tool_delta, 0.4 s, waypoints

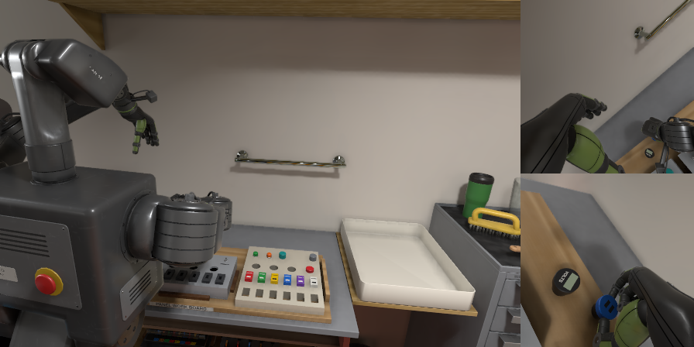R -327 646 1093, 0 100 0, -36 0 93, 18, tips 17 24 106, 17 68 108, 6 44 67, -10 40 59, -21 40 53. L -367 254 1027, 0 100 0, -22 0 -98, 96, tips 15 12 123, 21 -106 124, 4 -106 125, -13 -107 122, -28 -104 102. Base. Camera 681, 1 31 95, 100 -3 0

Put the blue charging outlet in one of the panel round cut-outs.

R500500494500500499487t500505498i501492497m500500497r500501498l500500499 L500500500500500500500 B500500500
